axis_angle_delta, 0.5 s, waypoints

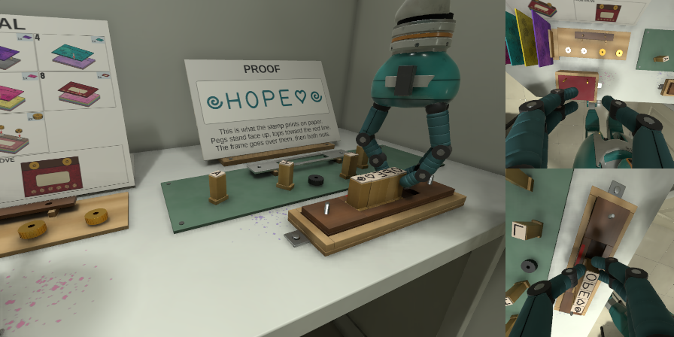R 386 -346 858, -5 1 -100, -92 -39 5, 10, tips 0 -14 145, 12 10 145, -12 16 146. L 436 137 1057, 0 0 -100, 0 -100 0, 34, tips 0 26 145, 12 -25 146, -12 -25 146. Base. Camera 185 -39 990, 84 -39 -38, -42 -91 0

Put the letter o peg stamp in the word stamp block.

right position: 0.0 0.0 0.4; rotation: 0.35 0.73 -0.59 0.1; gripper: 1.6; thumb: 0.0 -0.3 0.0; index: 0.0 0.3 0.0; middle: 0.0 0.4 0.0
left position: 0.0 0.0 0.0; gripper: 3.4; thumb: 0.0 -0.1 0.0; index: 0.0 0.0 0.0; middle: 0.0 0.0 0.0
